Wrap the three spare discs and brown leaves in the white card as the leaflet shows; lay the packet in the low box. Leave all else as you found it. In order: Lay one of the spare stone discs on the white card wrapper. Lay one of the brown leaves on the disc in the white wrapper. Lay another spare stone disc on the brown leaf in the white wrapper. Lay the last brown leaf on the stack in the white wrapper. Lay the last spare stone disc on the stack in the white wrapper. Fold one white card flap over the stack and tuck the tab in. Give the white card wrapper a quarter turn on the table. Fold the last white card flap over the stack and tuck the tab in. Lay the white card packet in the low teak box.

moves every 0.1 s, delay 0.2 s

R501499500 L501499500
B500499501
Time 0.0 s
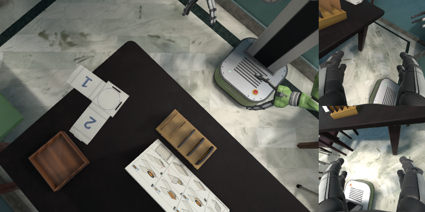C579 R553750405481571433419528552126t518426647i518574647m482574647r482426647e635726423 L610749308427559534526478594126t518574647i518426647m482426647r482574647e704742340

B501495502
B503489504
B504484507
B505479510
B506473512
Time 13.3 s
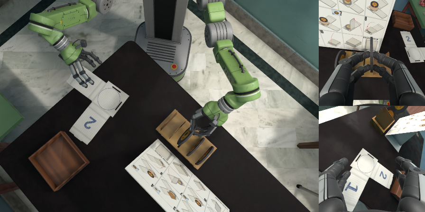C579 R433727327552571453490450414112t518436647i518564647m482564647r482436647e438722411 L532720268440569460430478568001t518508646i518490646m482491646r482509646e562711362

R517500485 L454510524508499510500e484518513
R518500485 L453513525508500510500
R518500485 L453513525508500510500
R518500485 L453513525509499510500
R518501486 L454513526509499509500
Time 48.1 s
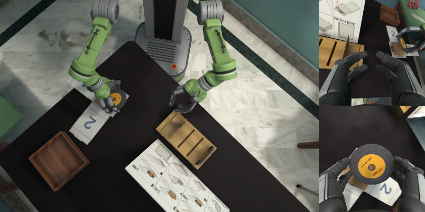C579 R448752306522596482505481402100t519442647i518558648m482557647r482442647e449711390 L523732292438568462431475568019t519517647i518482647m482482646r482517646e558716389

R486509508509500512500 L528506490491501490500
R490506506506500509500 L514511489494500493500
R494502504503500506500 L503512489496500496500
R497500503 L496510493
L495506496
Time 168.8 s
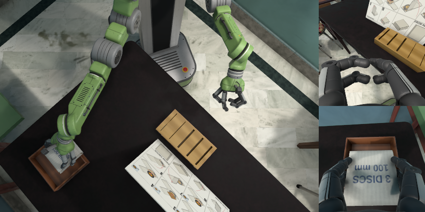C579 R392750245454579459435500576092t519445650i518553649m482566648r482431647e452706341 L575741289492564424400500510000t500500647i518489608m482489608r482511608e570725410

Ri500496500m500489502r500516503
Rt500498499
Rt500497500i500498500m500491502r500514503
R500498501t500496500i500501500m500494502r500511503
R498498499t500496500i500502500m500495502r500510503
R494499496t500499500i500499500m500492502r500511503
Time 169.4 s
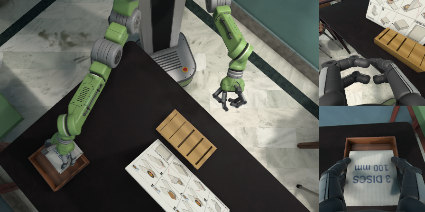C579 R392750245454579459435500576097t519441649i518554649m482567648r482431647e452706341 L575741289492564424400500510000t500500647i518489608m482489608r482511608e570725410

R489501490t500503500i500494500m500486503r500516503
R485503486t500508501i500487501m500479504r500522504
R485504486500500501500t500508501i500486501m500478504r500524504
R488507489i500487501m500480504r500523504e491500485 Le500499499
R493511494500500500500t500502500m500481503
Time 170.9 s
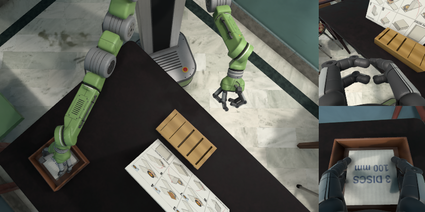C579 R383765237453578459435500576097t519441649i518554648m482567648r482431647e445707332 L575741289492564424400500510000t500500647i518489608m482489608r482511608e570724410

Rt499487497i500522495m500509497r500491498
Rt500491498i500518494m500505498
Ri500513495m500502499
Ri500503499m500500499
Ri500499501m500499500
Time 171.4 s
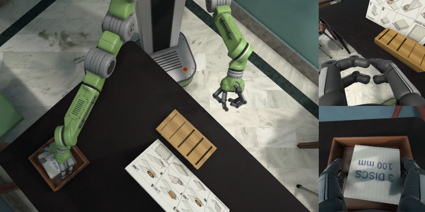C579 R383766237453579460435500576126t519423645i518579644m482578644r482423645e445707331 L575741289493564424400500510000t500500647i518489608m482489608r482511608e570724410

Ri500498501
Ri500498501
hold
hold
hold
Ri500499500
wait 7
R501496501
R501493502
R501488502
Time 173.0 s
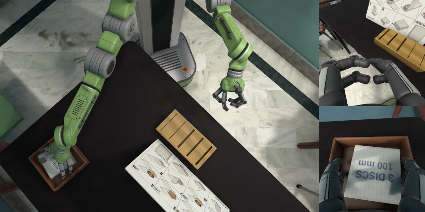C579 R383766237453579460435500576126t519422645i518577645m482577644r482423645e445706331 L575741289492564424400500510000t500500647i518489608m482489608r482511608e570724410

R502484503
R504477504
R506472505
R508468508
R511466512t500498498i500503499m500503499r500497499
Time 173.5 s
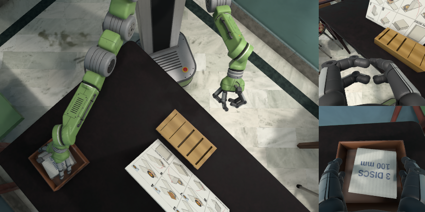C579 R384757238453579460435500576126t519422645i518577645m482577644r482423645e447705333 L575741289493564424400500510000t500500647i518489608m482489608r482511608e570724410

R516465516t500492494i500509495m500508495r500492495
R520464518t500490493i500510493m500510494r500490493
R522464520
R521467520m500504497
R516476515i500502499
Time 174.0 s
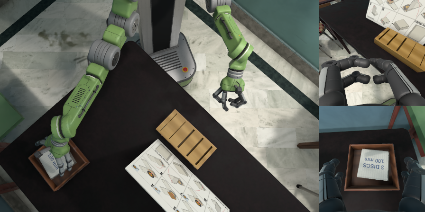C579 R392739244453578459435500576126t519414639i518585640m482585640r482415640e452703341 L575741289493564424400500510000t500500647i518489608m482489608r482511608e570724410

R510485509
R505493505
R502496503
hold
R501498502
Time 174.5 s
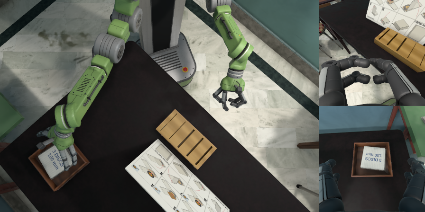C579 R398730250453579460435500576126t519412638i518588638m482588638r482412638e455702344 L575741289493564424400500510000t500500647i518489608m482489608r482511608e570724410

hold
hold
hold
hold
hold
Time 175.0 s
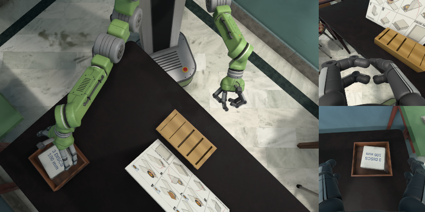C579 R398730250453579460435500576126t519412638i518588638m482588638r482412638e455701344 L575741289492564424400500510000t500500647i518489608m482489608r482511608e570724410

hold
hold
hold
hold
hold
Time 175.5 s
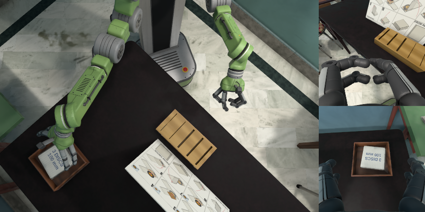C579 R398730250453579460435500576126t519412638i518588638m482588638r482412638e455701344 L575741289492564424400500510000t500500647i518489608m482489608r482511608e570724410

done
